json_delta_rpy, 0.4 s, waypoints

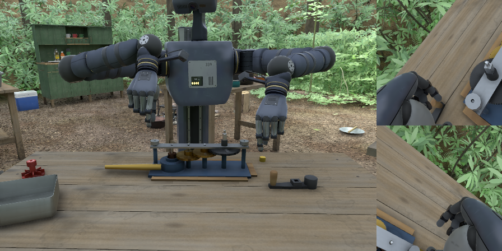R 538 -244 162, 0 0 -100, 97 -26 0, 23, tips 15 20 124, 16 73 125, 6 43 74, -10 40 66, -22 39 60. L 617 56 98, 0 0 -100, -81 59 0, 24, tips 15 -20 124, 15 -74 126, 7 -43 74, -10 -40 66, -21 -39 59. Base. Camera 1305 -274 360, -95 17 -27, 18 98 -1

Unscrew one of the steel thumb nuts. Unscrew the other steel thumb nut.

{"right": {"position": {"x": -9.5, "y": 4.0, "z": -20.2}, "rotation": {"roll": -0.1, "pitch": 0.0, "yaw": -20.6}, "thumb": {"thumb_x": 0.1, "thumb_y": -0.3, "thumb_z": 0.1}, "index": {"index_x": -0.1, "index_y": 0.2, "index_z": 0.0}, "middle": {"middle_x": -0.1, "middle_y": 0.4, "middle_z": -0.8}, "ring": {"ring_x": 0.0, "ring_y": 0.0, "ring_z": 0.1}, "little": {"little_x": 0.6, "little_y": -0.1, "little_z": -0.7}}, "left": {"position": {"x": -44.7, "y": -36.1, "z": 20.9}, "rotation": {"roll": 0.0, "pitch": 0.4, "yaw": -14.0}, "thumb": {"thumb_x": 0.5, "thumb_y": -0.5, "thumb_z": 0.0}, "index": {"index_x": -0.5, "index_y": -0.6, "index_z": 0.0}, "middle": {"middle_x": 0.0, "middle_y": -0.3, "middle_z": -0.3}, "ring": {"ring_x": 0.0, "ring_y": 0.0, "ring_z": 0.1}, "little": {"little_x": 0.2, "little_y": 0.0, "little_z": 0.1}}, "base": {"forward": -0.2, "left": 0.0, "turn_left": 0.0}}
